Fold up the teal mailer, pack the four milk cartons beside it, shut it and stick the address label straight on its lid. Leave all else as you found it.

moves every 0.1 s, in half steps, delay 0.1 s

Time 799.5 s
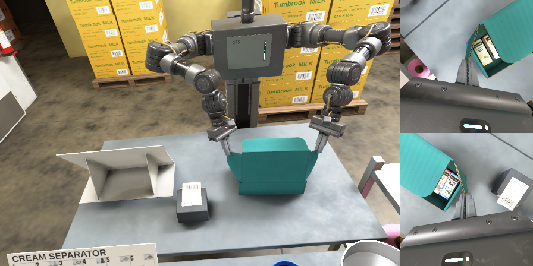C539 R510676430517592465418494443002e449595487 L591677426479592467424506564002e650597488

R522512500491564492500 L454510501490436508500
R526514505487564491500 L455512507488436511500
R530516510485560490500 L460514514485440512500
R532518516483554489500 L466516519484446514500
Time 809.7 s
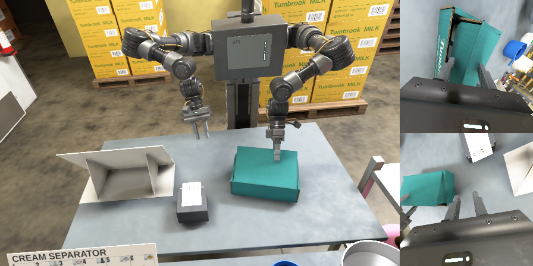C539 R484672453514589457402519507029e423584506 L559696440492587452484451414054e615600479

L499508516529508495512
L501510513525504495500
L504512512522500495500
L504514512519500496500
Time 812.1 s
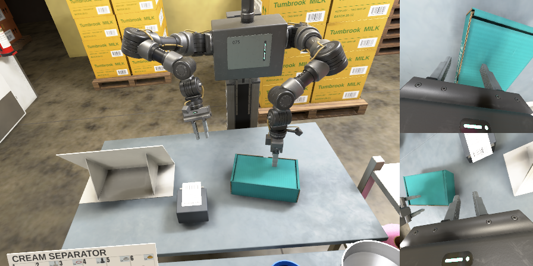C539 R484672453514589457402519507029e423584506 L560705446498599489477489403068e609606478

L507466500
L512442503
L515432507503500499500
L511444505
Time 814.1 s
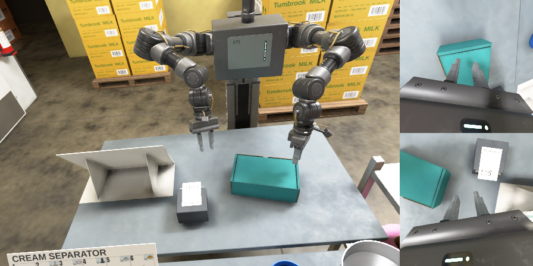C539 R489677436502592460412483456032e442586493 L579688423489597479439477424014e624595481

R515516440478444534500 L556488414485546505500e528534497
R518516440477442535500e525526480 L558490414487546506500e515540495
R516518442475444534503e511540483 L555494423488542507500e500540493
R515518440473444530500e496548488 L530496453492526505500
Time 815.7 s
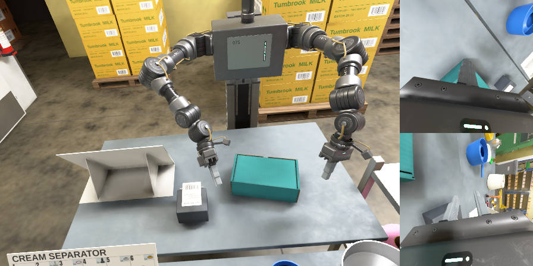C539 R497687401527557423512418444035e438611489 L593685401474593474416465458000e627604480

hold
hold
hold
hold
B496500495
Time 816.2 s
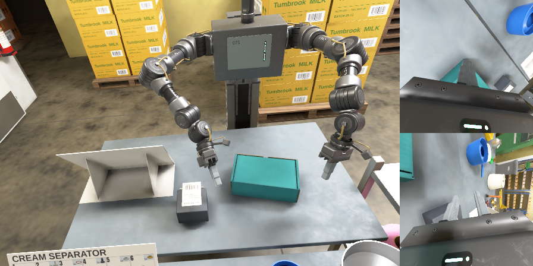C539 R497687401527557423512418444035e438611489 L593685401474593474416465458000e627604480

R499500502 B483500482
R497498505 L498496503 B467501464
L493490510 B457502452
R491486521 B457502451
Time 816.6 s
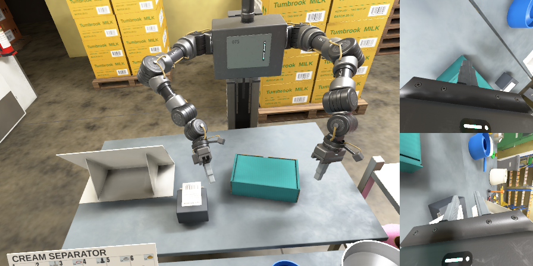C539 R484689413521558421508419442035e429610512 L579687405472593477413465464000e618603485

B463501460
B478500478
R511510483
R509524472 L507528474
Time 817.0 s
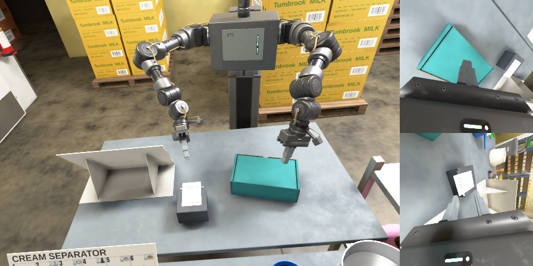C539 R467685438513556418502418443035e424611533 L561683421470593478410465474000e608604490

hold
hold
L498482518
hold
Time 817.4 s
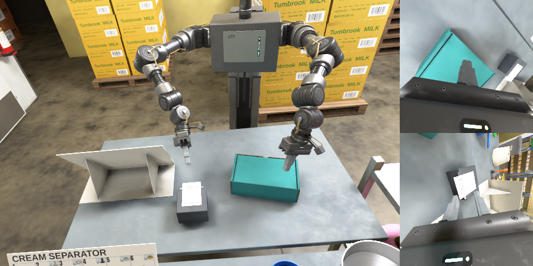C539 R467688434513557419502418442035e424611532 L561685418470593479410465473000e610603490

hold
hold
hold
hold
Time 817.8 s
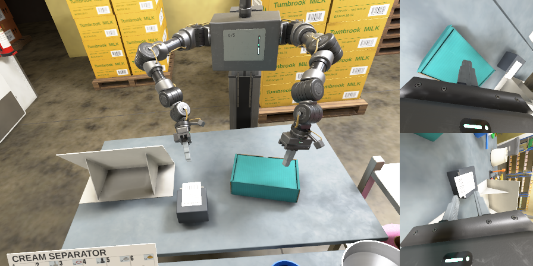C539 R468688434513558419502419442035e424611532 L562686418470593479410465473000e609604490

R500522493
R501550479
R502570468
R501568462 L500506496
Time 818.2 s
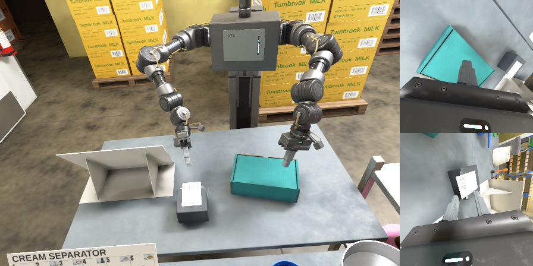C539 R468696431513557419502418442035e428619528 L562685419470593479410465473000e609604490

R502554463
R504532464
R507516464
R506508466498500499479
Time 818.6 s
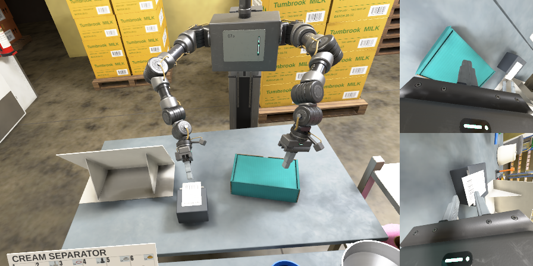C539 R468705423514557419502418442035e436627524 L562685418470593479410465473000e609604490

R504500476
R499492490500500500464
R499488497
R498486499
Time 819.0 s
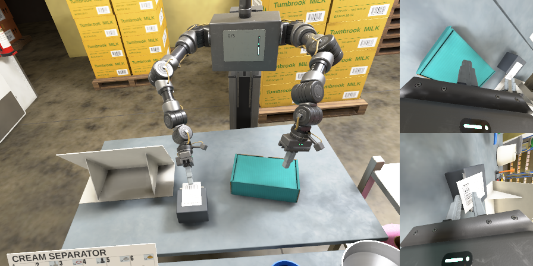C539 R469705419514557419502418442010e439628523 L562686418470593479410465473000e609604490

hold
hold
hold
R501506503502500501500
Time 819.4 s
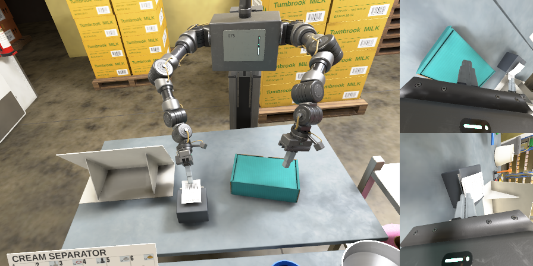C539 R469703418514556418502418443000e438628523 L562685418470593479410465473000e609604490

hold
hold
R500478504
R500452507
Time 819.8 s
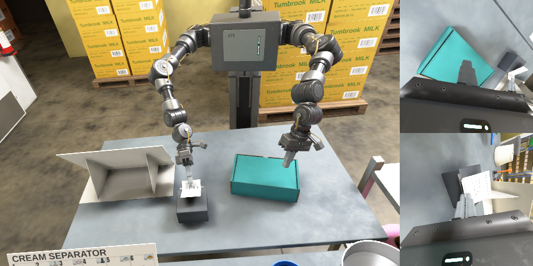C539 R469703419513556419502418443000e438626523 L562685418470593479410465473000e609604490

R502434508
R508436510
R524440511500502500500
R546450511500506500500
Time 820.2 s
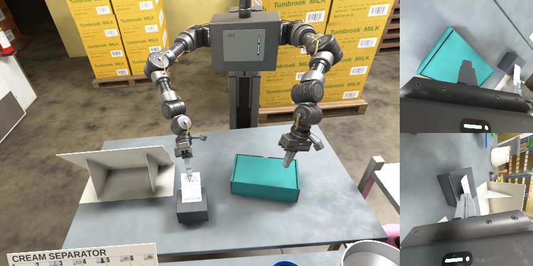C539 R470689420513557419502418443000e435616524 L562685419470593479410465473000e609604490

R571468512500508500500
R588482514500508500500
R599492517500508500500
R597494515500510500500
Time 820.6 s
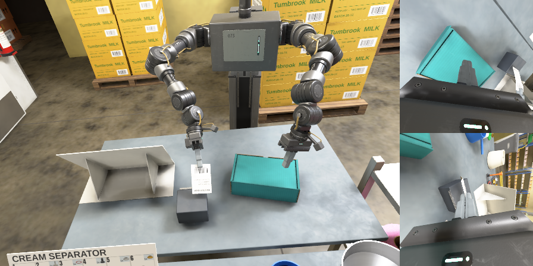C539 R486683423509557418499418443000e443612520 L562685418470593479410465473000e609604490

R596496517502510501500
R599496517500510500500
R597496515500508500500
R597494515500508500500
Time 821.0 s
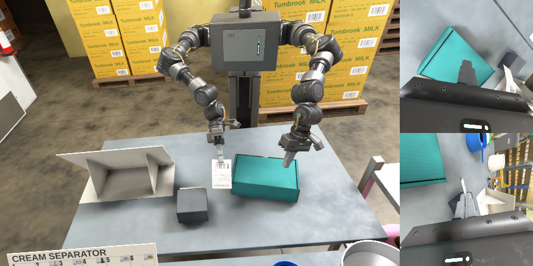C539 R509682427503557418495418443000e459613515 L562685418470593479410465473000e609604490

R595492516500510500500
R596494517500510500500
R597496515500510500500
R599496517500510500500
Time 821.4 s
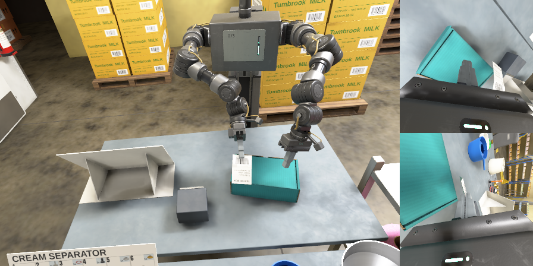C539 R527681430498557418491418444000e479615512 L562685418470593479410465473000e609604490

R590494516500508500500
R577494514500508500500
R553496510
R529498507
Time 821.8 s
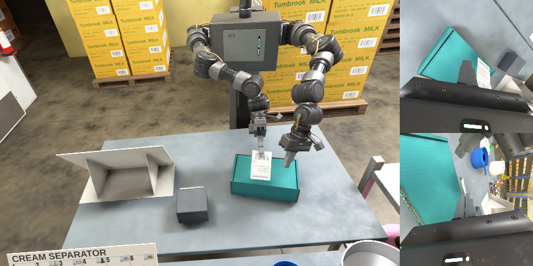C539 R546680433493557418487418444000e497618514 L562685418470593479410465473000e609604490

R509498501500502500500
hold
R500500500
hold
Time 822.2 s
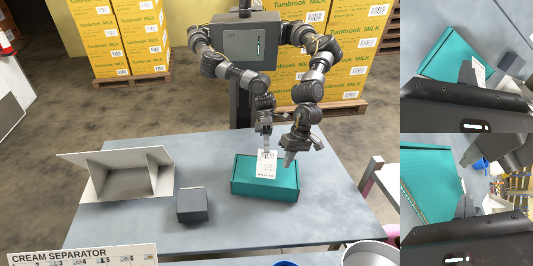C539 R547680433492557418487418444000e499618514 L562685418470593479410465473000e609604490

hold
hold
R500498500
hold
R502498501
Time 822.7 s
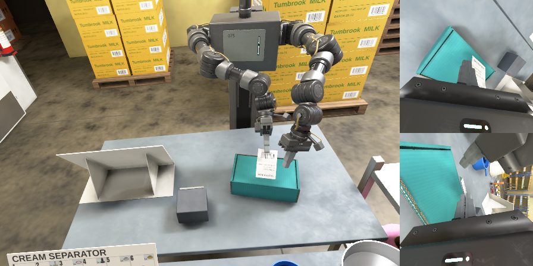C539 R547680433492557418487418444000e499618514 L562685418470593479410465473000e609604490

hold
hold
hold
R500512504
R499526509
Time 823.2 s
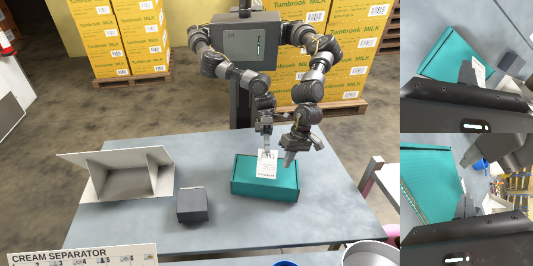C539 R548681434492557418487418444000e499618514 L562685418470593479410465473000e609604490

R498534511
R499532509 L494502501
R502530511 L466514502
R505528515 L436528504
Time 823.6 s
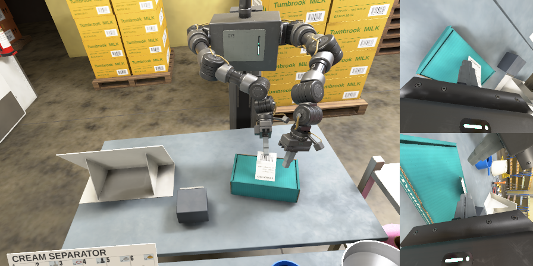C539 R548687435492557418487418444000e499623514 L561686418470593479410465473000e607605490

R502526516 L421536504
R500526514 L426542504
R501528513 L450552503498502499500
R504530512 L476558501
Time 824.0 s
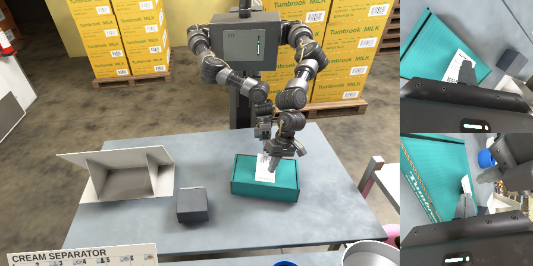C539 R548693438492557418487418444000e499626514 L545694419470593479410465473000e592614491

R505530508 L494550498500500500500
R503528507 L500532500
R500518504 L500516500
hold
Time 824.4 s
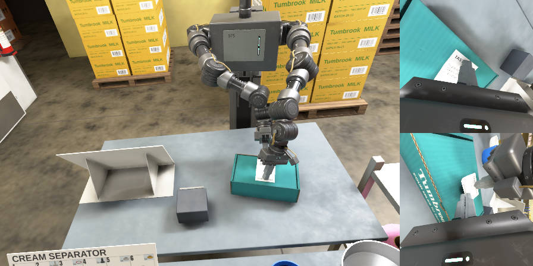C539 R549699440492557418487418444000e500630515 L544702419470593479410465474000e589620491

hold
R499496502502500501512 L499508502
R500492500500500500515
R499492502500500500500
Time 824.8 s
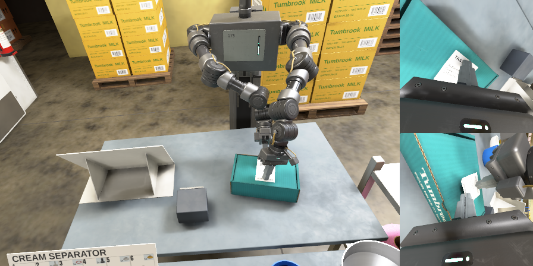C539 R549699440492557418487418444006e500629515 L544703419470593479410465474000e589620491

hold
hold
R501500503
R504496524
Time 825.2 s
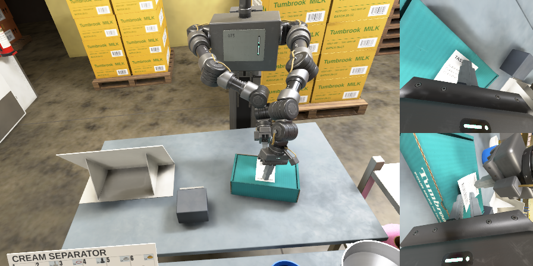C539 R549698440492557418487418444015e500629515 L544703419470593479410465474000e589620491

R503490547
R497484556
R490478556 L499506502
R479472551 L499492502
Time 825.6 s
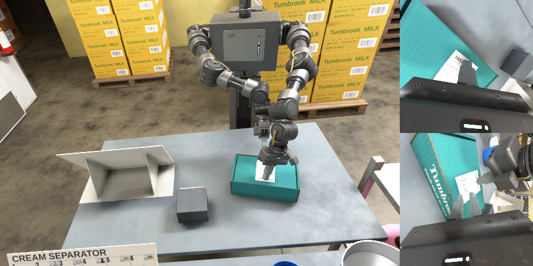C539 R548694452492557418487418444015e496628514 L544703419470593479410465474000e589620491

R471468545 L500480507
R470466543e489470495 L508482539
R471468541e506432494 L517492566e598466489
R483478527e513438499 L514502552e568490494
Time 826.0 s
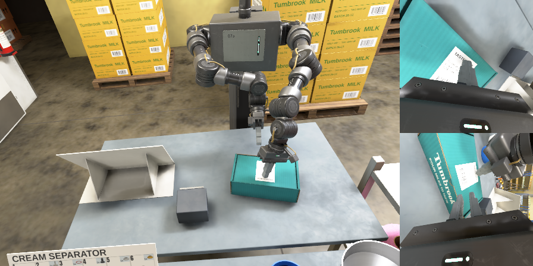C539 R543688460493557418487418444015e493622513 L545700424471593479410466474000e601614489

R493492510e511470502 L507512522
R496502500 L498522503
L497522498
L498512499
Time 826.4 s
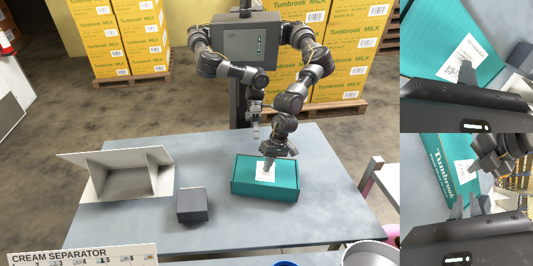C539 R541687462492557418487418444015e494618513 L546703429470593479410466474000e604616489

L500506500
L500492500
L500480507
L507480538
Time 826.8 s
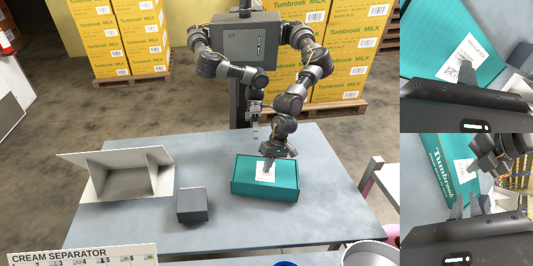C539 R541687462492557418487418444015e494618513 L546702429470593479410465474000e605614489

L514492566
L514506552
L506516520
L499522502
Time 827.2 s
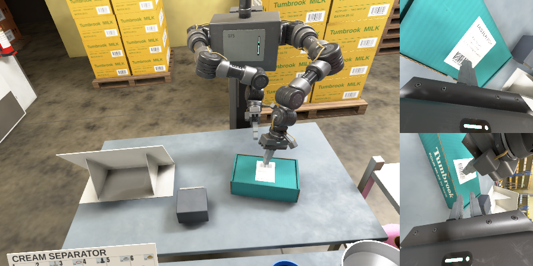C539 R542686462492557418487418444015e494618513 L549701439470593479410465474000e614613489

L497520498
L498512499
L500504500500500500510
L509474501500500500507
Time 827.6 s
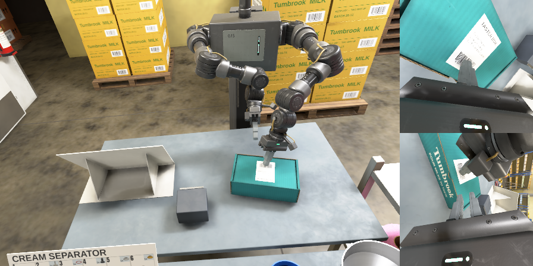C539 R541686462492557418487418444015e494618513 L548703439470593479410465474000e613614489

L519442503500500500516
L541426507500500500500
L558432514500500500524
L567440515e566452516
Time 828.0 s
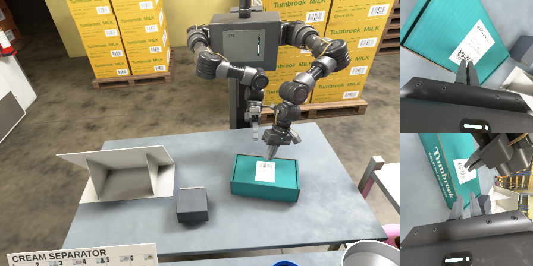C539 R541687462492557418487418444015e494618513 L555692440470593479410465474012e623605491

L568444513503500499521
L564448511
L555456512
L537468510
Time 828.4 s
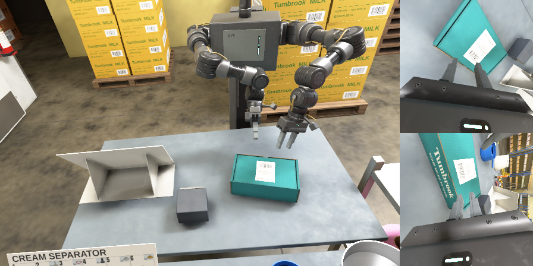C539 R541687462492557418487418444015e494618513 L569680442470593479410466473040e636597495

L521482504
L507494500
hold
L500500500
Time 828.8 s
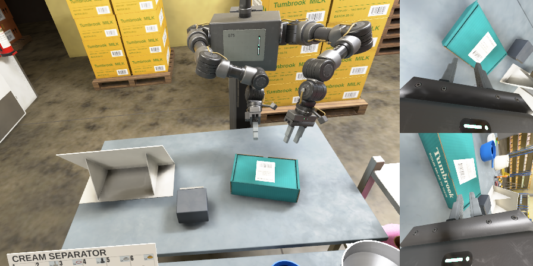C539 R541687462492557418487418444015e494618513 L573677443471593480410466474040e639596496

hold
hold
hold
hold
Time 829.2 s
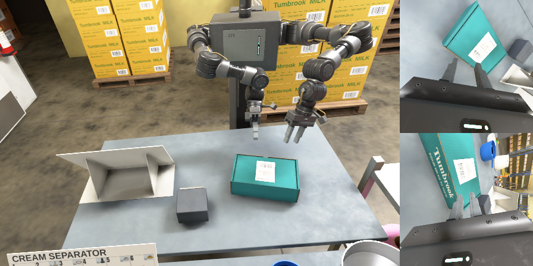C539 R541686462492557418487418444015e494618513 L573677443471593480410466474040e639596496

hold
hold
hold
hold
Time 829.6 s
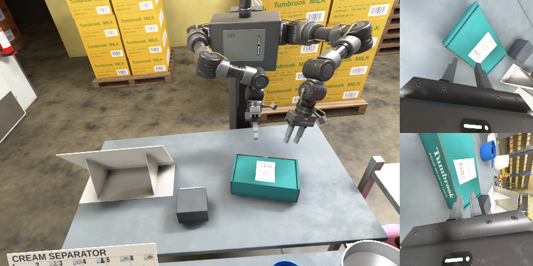C539 R541687462492557418487418444015e494618513 L573677443471593480410466474040e639596496

hold
hold
